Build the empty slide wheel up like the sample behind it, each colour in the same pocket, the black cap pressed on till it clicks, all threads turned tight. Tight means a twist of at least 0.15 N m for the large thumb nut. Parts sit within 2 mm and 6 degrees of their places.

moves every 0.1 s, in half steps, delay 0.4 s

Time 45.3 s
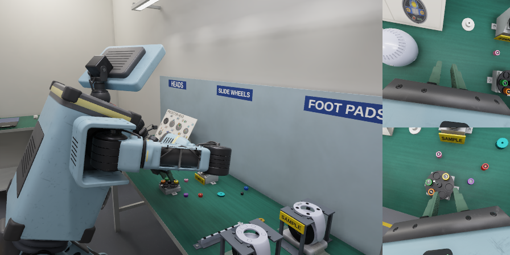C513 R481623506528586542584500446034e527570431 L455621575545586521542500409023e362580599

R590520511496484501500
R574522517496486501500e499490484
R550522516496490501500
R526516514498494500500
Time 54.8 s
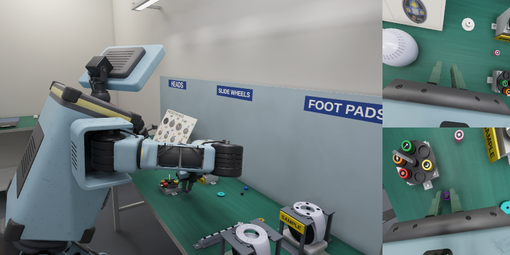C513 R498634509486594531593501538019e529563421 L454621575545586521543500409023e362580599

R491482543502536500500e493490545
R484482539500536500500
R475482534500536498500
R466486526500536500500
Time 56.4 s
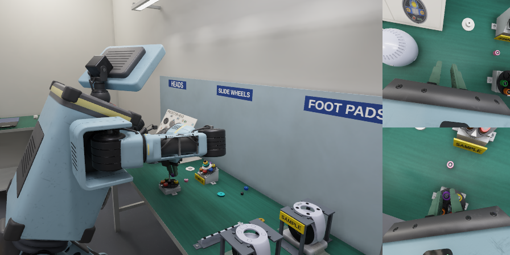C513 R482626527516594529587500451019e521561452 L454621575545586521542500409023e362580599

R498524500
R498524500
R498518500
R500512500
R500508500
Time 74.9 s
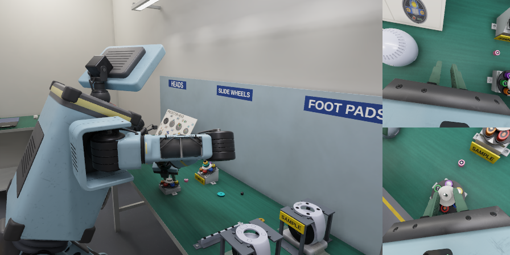C513 R478627520509582557599500483033e526559439 L454621575545586521543500409023e362580599

R594468520496510501500
R606496510496510501500e506490462
R607514498496510501500e506498462
R606526483496510499500e507508458
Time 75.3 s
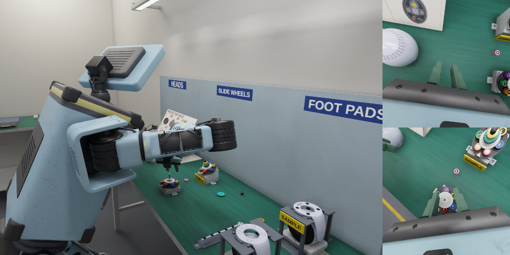C513 R484613523512583555598500478049e526547435 L454621575545586521543500409023e362580599

R600536472496510499500
R594540460496512501500
R588544451496512501500
R579546445498510502500e502518449
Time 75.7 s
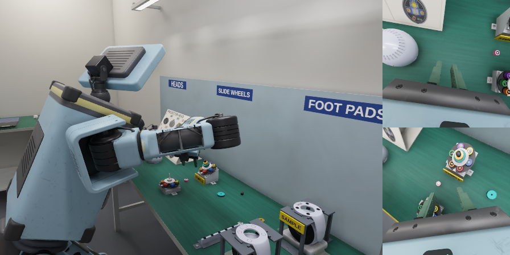C513 R507613524515585551596500471051e528546426 L454621575545586521543500409023e362580599

R570548441496510501500e500516451
R553540452496508499500e500516463
R533534468498506500500e500514482
R513522484
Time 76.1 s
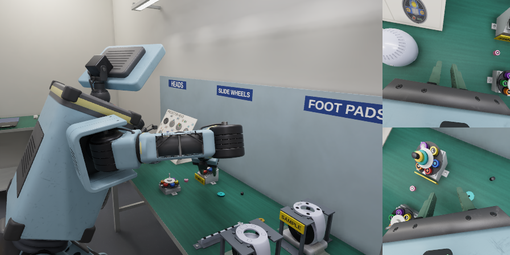C513 R528622515519586547593500463051e529551416 L454621575545586521542500409023e362580599

hold
hold
hold
R500520510
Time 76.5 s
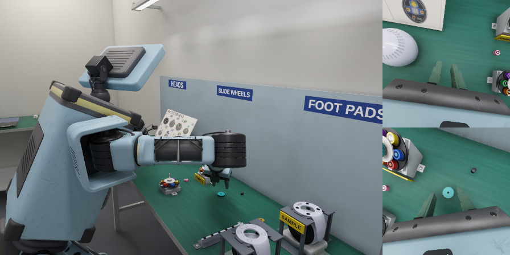C513 R538631506520587544591500458051e529554410 L455621575545587521542500409023e362580599

R500540518500498500500
R499542514
R500532508
R502518502
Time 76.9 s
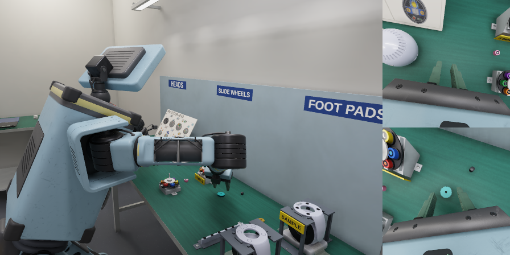C513 R538632506521587544591500458051e529555411 L454621575545586521543500409023e362580599

hold
hold
R498500500500500500476
hold
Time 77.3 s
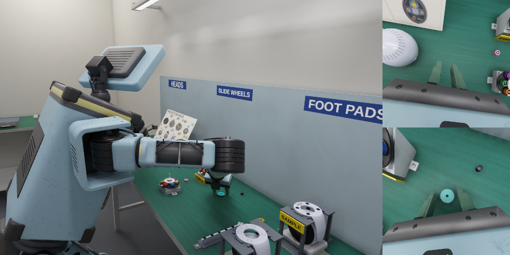C513 R538640509520587545591500459051e529559414 L454621575545586521543500409023e362580599

R500500500
hold
hold
R500500500500500500493
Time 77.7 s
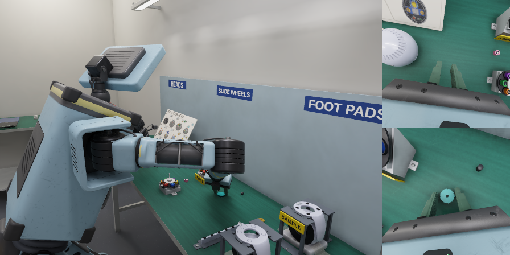C513 R538640509520587545591500459032e529559414 L454621575545586521543500409023e362580599

R500500500500500500504
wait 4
R494482501
R483462503500498500500e500474492
R454450505500492500500e499468494
R425448509500490500500e500472500
R408454509500488500500e500478508
R400456510500488502500e501480516
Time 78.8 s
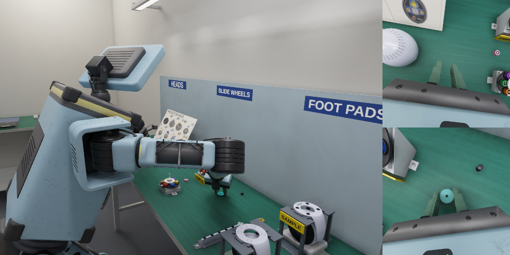C513 R537637509520587545591500459032e529557414 L455621575545586521542500409023e362580599

R400460510500488502500e499480524
R398466507500488500500e497482534
R398464509502488500500e496482540
R396472509500488502500e496486548
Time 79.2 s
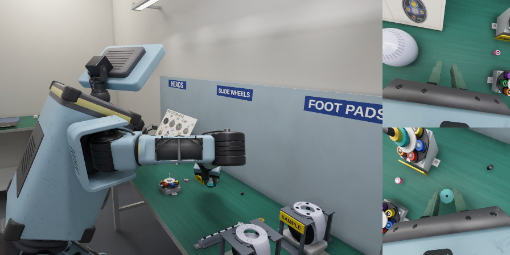C513 R520626510517587546594500466032e529552415 L454621575545586521542500409023e362580599

R396472511500488502500e492486560
R400478510500488500500e491488562
R423492506500490500500
R448504503500494500500
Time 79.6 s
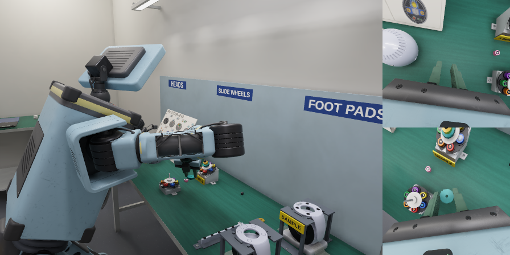C513 R497618512512587548597500475032e528548424 L454621575545587521543500409023e362580599

R473504503
hold
hold
hold
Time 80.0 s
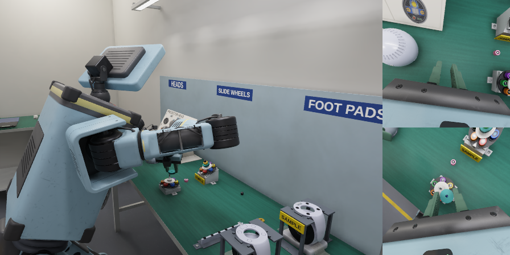C513 R478615513509587548598500483032e526547436 L454621575545587521543500409023e362580599

hold
R503502513500498502500
R507504526
R506504532
R504504529
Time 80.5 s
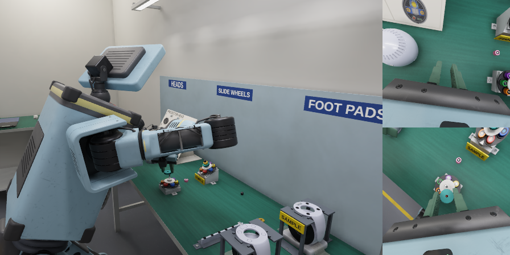C513 R476615514508587549599500483032e526547436 L454621575545586521542500409023e362580599

R503508517
R503512505e499502504
R500512500
R500508500
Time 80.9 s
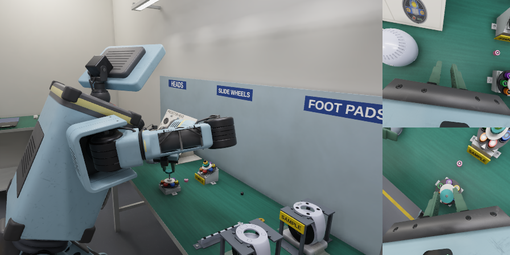C513 R477616519507587548599501484032e525548440 L454621575545586521543500409023e362580599

R500510500
R500510498
hold
hold
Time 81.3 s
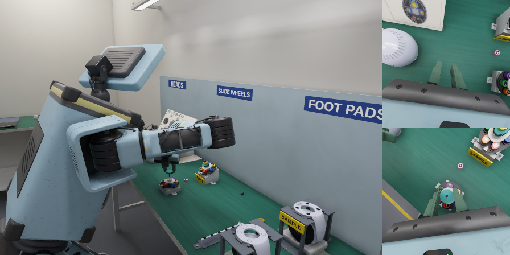C513 R478618520507587549599501484032e525549441 L454621575545586521543500409023e362580599

R500500500
hold
R500502500
R500510500
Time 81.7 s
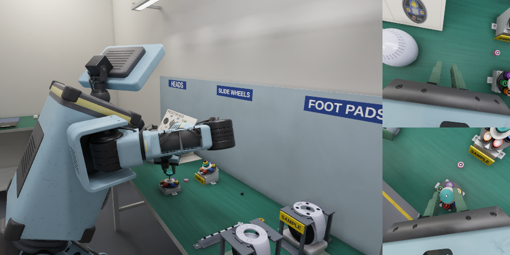C513 R478620520507587549599501484032e525550441 L454621575545586521543500409023e362580599

R500520500
R500524500
R500522500
R500516500
R500510500
hold
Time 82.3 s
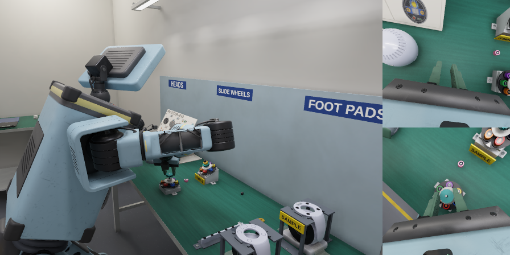C513 R478623520507587548599501484032e525553441 L454621575545586521543500409023e362580599

hold
R500502500500500500510
hold
hold
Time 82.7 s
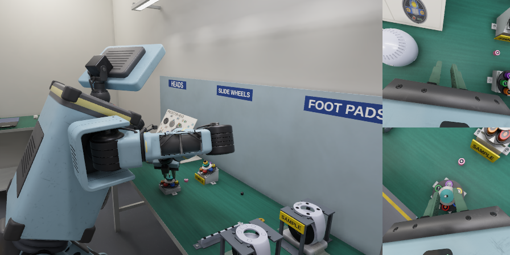C513 R478626520507587549599501484032e525555441 L454621575545586521542500409023e362580599

hold
R500496500
R500482498500502500500e500480500
R506464491498506502500
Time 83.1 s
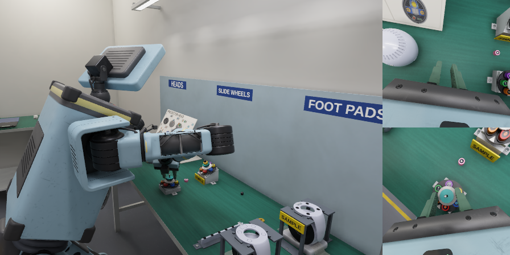C513 R478626520507587549599501484042e525555441 L454621575545586521543500409023e362580599

R525456466493514503500
R545460440489522502497
R561474425487524503500e512468421
R568488420487524503500e510476412
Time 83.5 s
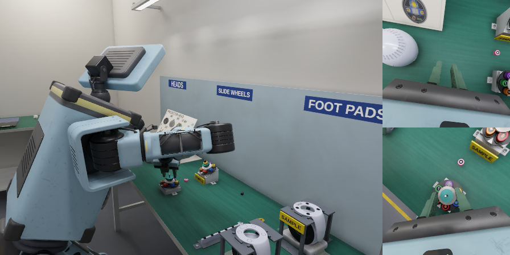C513 R478622520508587548598501482042e525552441 L454621575545587521542500409023e362580599

R574498421487526503500e507486409
R575506426487526505500e502494413
R578506428487526505500
R580510431487526505500
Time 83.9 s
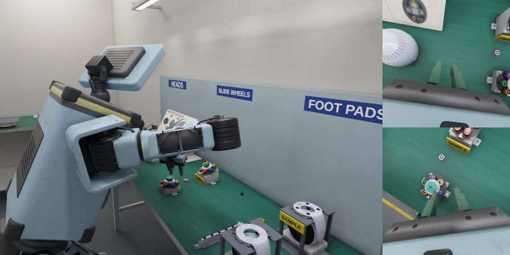C513 R490616504513591539594501465039e528545424 L455621575546586521542500409023e362580599

R581512433489526506500
R585512436489526506500e488504438
R584514440488526508500e488502450
R585514444490526508500e488506459
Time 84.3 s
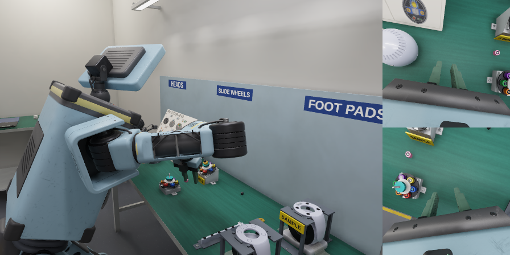C513 R507617488516595527585501447039e527546405 L454621575545586521542500409023e362579599

R589514447490526508500
R588520449490526508500
R589520453490526508500
R591518458490526508500
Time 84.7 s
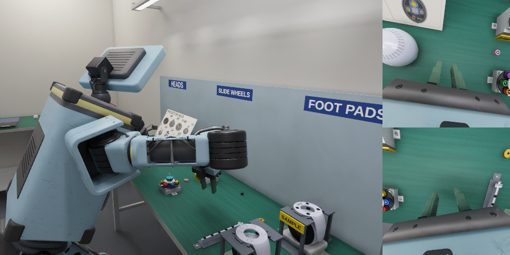C513 R526620475514598516573501431039e525547392 L454621575546586521543500409023e362580599

R592520462492526509500
R593522466492526509500e508506522
R592524470494524511500e511504535
R586524477494524509500e513512544
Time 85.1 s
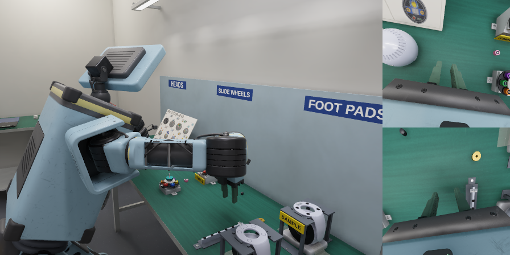C513 R546624465509599507558500418039e524550389 L454621575545586521543500409023e362580599

R567526483494520507500
R542522493497512504500
R519512496500506502500
R506502499
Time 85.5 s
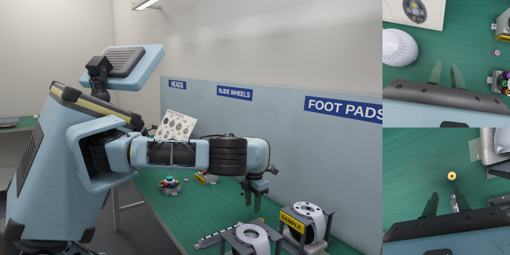C513 R566629459501600501541500409039e526552396 L454621575545587521543500409023e362580599

hold
hold
R495508503498500498500
R491518504
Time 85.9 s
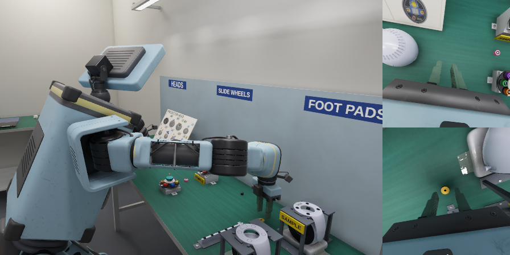C513 R572632457498600500535500406039e527554400 L454621575545587521543500409023e362580599

R491524502
R496524501
R498526500
R500528500
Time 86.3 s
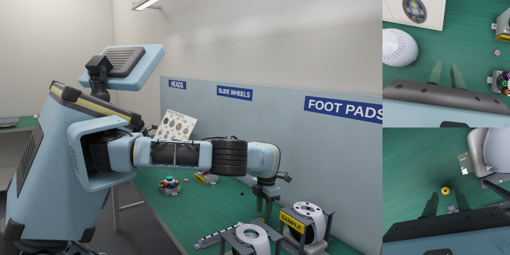C513 R571634458499600499535499406039e527555400 L454621575545586521542500409023e362580599

R500518500
hold
hold
R500500500500500498461
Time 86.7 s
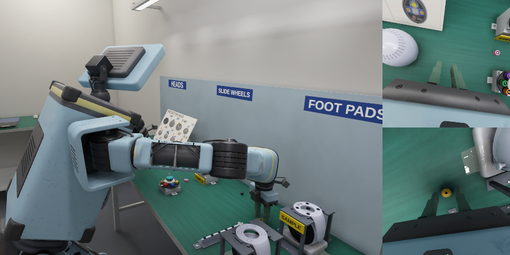C513 R570640458499600499535499406039e527557401 L454621575545586521543500409023e362580599

hold
hold
hold
hold
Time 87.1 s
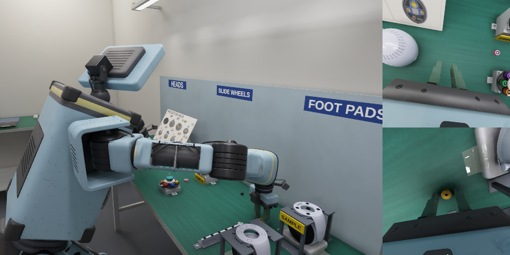C513 R570641458500600499535499406037e527558401 L454621575545586521543500409023e362579599

hold
R498482502
R493462505
R471448521
R446444536
R429452546e498468500
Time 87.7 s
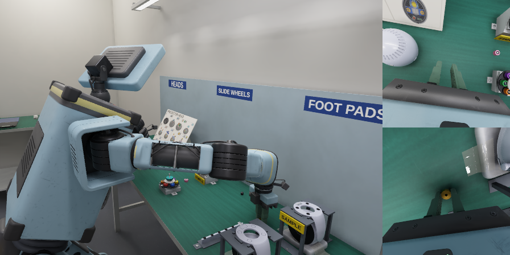C513 R570640458500600499535499406023e527557401 L454621575545586521543500409023e362580599

R420464551500502502500e501474513
R418472552e502480519
R418476552e503484525
R415478554e503482527
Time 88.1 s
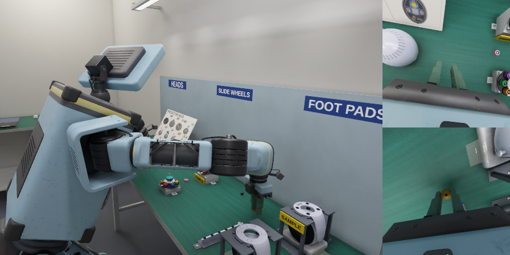C513 R561629463501600499535499406023e527551399 L454621575545586521543500409023e362580599

R413484553e503484533
R415484556e504486542
R415484556e502484547
R415486556
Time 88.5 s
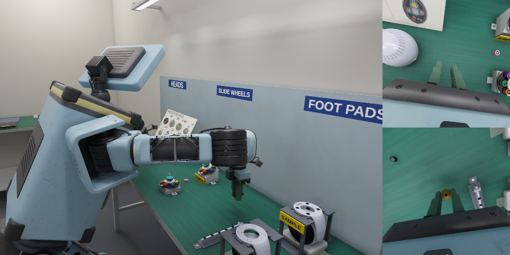C513 R543623475500600499534499406023e527547404 L454621575545586521543500409023e362579599

R415488554502500500500
R413490553
R413490553e494486570
R413492553e486488575
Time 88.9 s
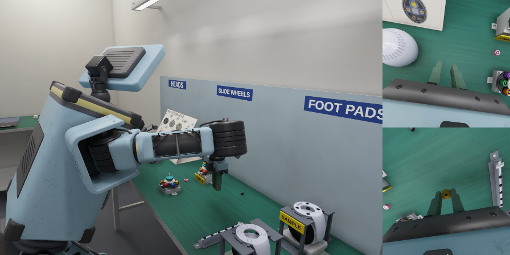C513 R524619487500600498535498406023e528543416 L455621575545586521543500409023e362580599

R413492553e484490576
R415492556e479494581
R413496555e475496583
R415498554e471496578
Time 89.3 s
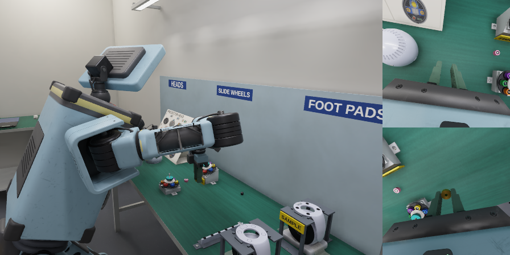C513 R505618498500600499534499406023e526541431 L454621575545587521543500409023e362580599

R420500549e468498573
R437506538
R458512526
R481510512502500502500
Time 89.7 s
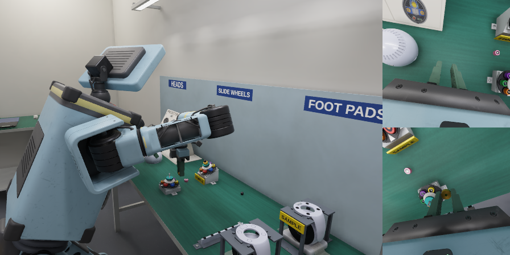C513 R486616510500600498535498406023e521540449 L455621575545587521543500409023e362580599

hold
hold
hold
R514498503500498500500
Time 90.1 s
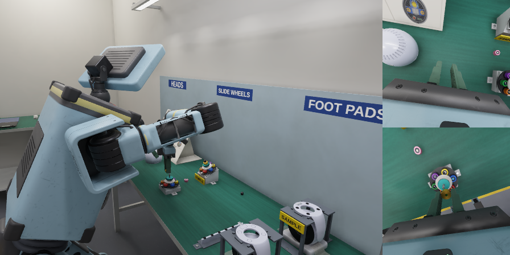C513 R474618518500600498535498406023e516541458 L454621575545587521543500409023e362580599

R523496507
R517502506
R506510501
R500512500
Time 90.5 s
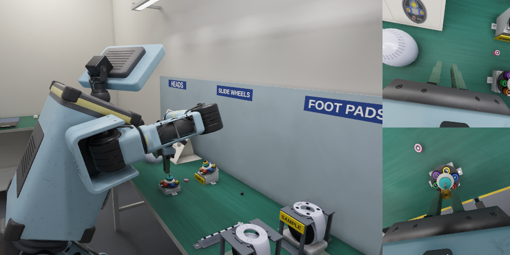C513 R474618518500600499535499406023e517541458 L454621575545586521542500409023e362580599

R498510500
R500510500
R500510500
hold
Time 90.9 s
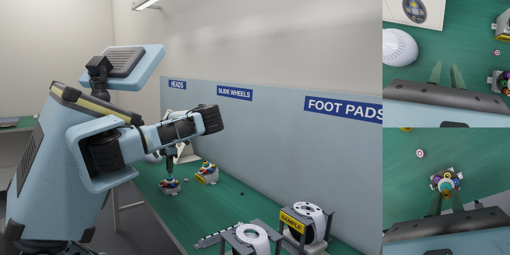C513 R477619519500600499535499406023e517542457 L454621575545586521543500409023e362580599

hold
hold
R500512500
R500522500502500500510
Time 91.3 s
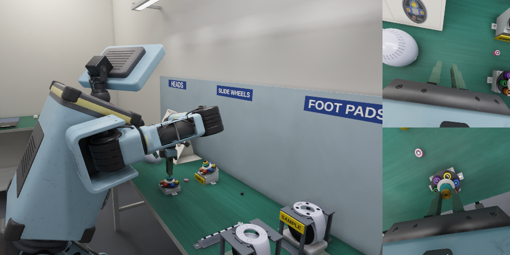C513 R477621519499600499535499406023e517543458 L454621575545586521543500409023e362580599

R500516500500500500508
R500504498500500500500
hold
R500500500500492500500
R500500502500454500500
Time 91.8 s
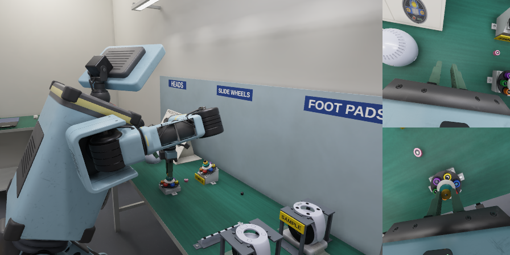C513 R477624519499600500535500406031e517545458 L454621575545586521543500409023e362580599

R500500500500414500500
R502500500500396500500e500500500
R500500500500392500500
R500500500500392500500
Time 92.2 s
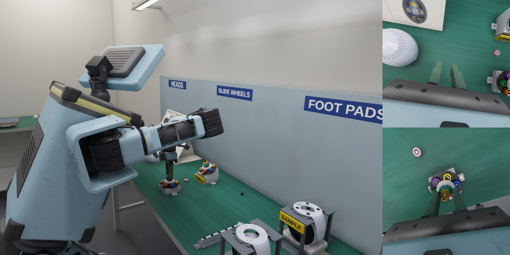C513 R477624519499600499542500409031e517546458 L454621575545586521543500409023e362580599

R500500500500392500500
R500500500500394500500
R500500500500394500500
R500500500500392500500
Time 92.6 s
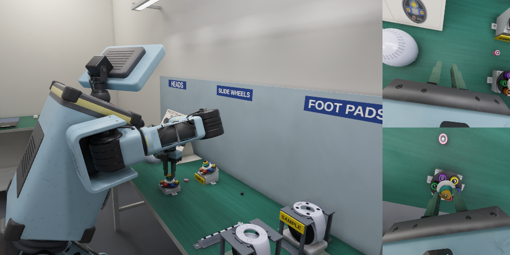C513 R477624519499600500594500465031e518547457 L454621575545586521543500409023e362580599

R500500500500392500500e500500500
R500500500500392500500
R500500500500392500500
R500500500500392500500
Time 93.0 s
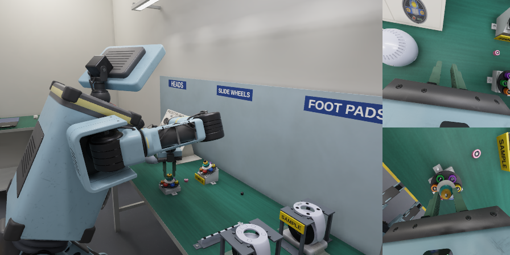C513 R477624519499600500590501544031e518549457 L454621575545586521542500409023e362580599

R500500500500394500500
R500500500500394500500
R500500500500392500500e500500500
R500500500500392500500
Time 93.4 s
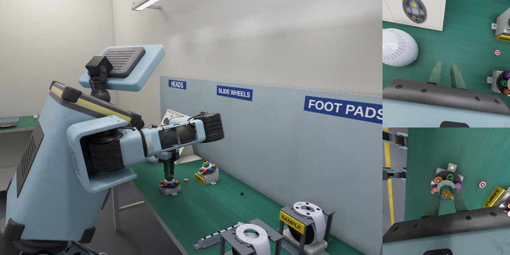C513 R477624519499600500528501596031e518550457 L454621575545586521543500409023e362580599

R500500500500392500500
R500500498498392500500
R500500500500394500500
R500500502500394500500e500498500
